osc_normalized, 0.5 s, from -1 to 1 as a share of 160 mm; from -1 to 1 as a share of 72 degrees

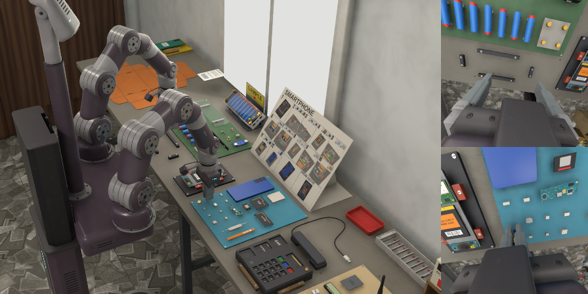R 390 -28 30, 0 0 -100, 1 -100 0, 8. L 407 349 134, 0 0 -100, 0 -100 0, 94. Base. Camera -308 -1447 1354, 38 72 -58, 89 -46 0

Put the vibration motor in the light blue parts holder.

[-0.004, 0.002, -0.067, 0.000, 0.000, 0.000, 1.00, 0.000, 0.000, 0.000, 0.000, 0.000, 0.000, -1.00, 0.000, 0.000, 0.000]
